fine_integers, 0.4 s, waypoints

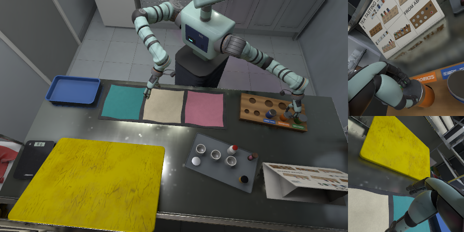R 557 61 195, 0 0 -100, 100 0 0, 81, tips 13 -10 103, 18 89 104, 3 90 105. L 48 725 86, -1 1 -100, -45 -89 0, 26, tips 13 -20 104, 18 -58 105, 3 -59 105. Base. Camera 906 530 1055, -33 -29 -90, -68 73 1
55698,6112,19462,-22209,-22206,21,8060,1259,-1033,10331,1784,8897,10429,338,8962,10529,4752,72466,8598,-30535,7222,109,2602,1262,-2007,10425,1771,-5823,10514,333,-5915,10509,0,0,0

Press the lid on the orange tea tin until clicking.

55763,6258,19418,-22215,-22214,20,8060,1258,-1031,10331,1784,8896,10429,337,8961,10529,4754,72405,7385,-30540,7350,65,2173,1260,-2453,10407,1771,-5579,10499,333,-5761,10496,0,-1,-2
